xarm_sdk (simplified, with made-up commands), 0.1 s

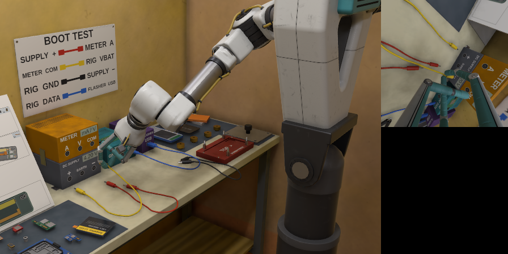R 628 -39 68, 60 -1 -80, 80 -2 60, 34, tips 0 53 154, 8 2 199, -8 2 199. Base. Camera -296 766 646, 57 -74 -36, -79 -62 1
arm.set_servo_cartesian([628.0, -39.3, 68.3, 143.1, -0.1, 88.6])
arm.set_gripper_position(163)
arm.move_thumb(0.0, 53.5, 154.2)
arm.move_index(7.8, 2.2, 199.5)
arm.move_middle(-7.9, 1.9, 199.4)
base.move(0.0, 0.0, 0.0)

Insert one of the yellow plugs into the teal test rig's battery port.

arm.set_servo_cartesian([622.6, -84.3, 84.9, 143.7, -0.2, 88.9])
arm.set_gripper_position(207)
arm.move_thumb(0.0, 52.9, 153.7)
arm.move_index(-14.6, -1.8, 190.5)
arm.move_middle(13.7, -2.8, 190.5)
